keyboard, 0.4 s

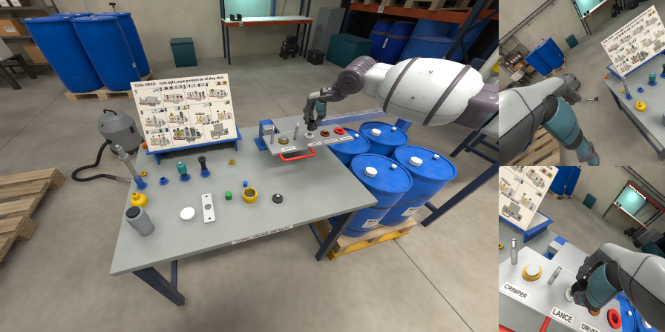R 267 412 692, -1 100 0, -27 0 96, 24, tips 22 35 153, 34 80 155, 9 80 154. L -649 214 267, 0 100 1, 25 1 -97, 119, tips 21 14 152, 30 -130 154, 6 -130 154. Base. Head -14 44. Camera 647, 0 69 72, 100 0 0

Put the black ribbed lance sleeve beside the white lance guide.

R> f8 j1 x15
